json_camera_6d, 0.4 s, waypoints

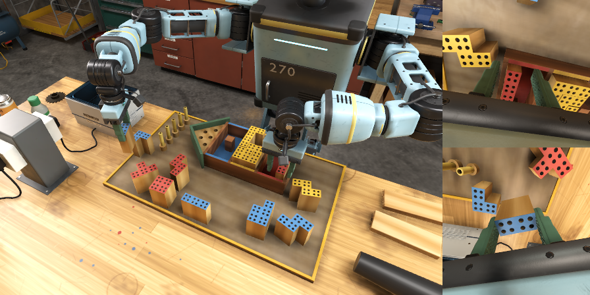R -305 -52 932, 1 71 71, -5 71 -71, 54. L 174 67 877, 2 70 72, -90 -30 32, 50. Base. Camera 800, -2 -71 -71
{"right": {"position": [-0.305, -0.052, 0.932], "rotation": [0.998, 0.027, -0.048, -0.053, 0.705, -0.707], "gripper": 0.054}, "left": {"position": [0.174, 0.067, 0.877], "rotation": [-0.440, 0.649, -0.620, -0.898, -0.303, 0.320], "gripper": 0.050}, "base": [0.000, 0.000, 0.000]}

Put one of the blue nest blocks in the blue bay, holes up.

{"right": {"position": [-0.151, -0.072, 0.943], "rotation": [0.973, 0.151, -0.173, -0.229, 0.695, -0.682], "gripper": 0.043}, "left": {"position": [0.115, 0.151, 0.805], "rotation": [-0.404, 0.655, -0.639, -0.915, -0.279, 0.292], "gripper": 0.064}, "base": [0.000, 0.000, 0.000]}
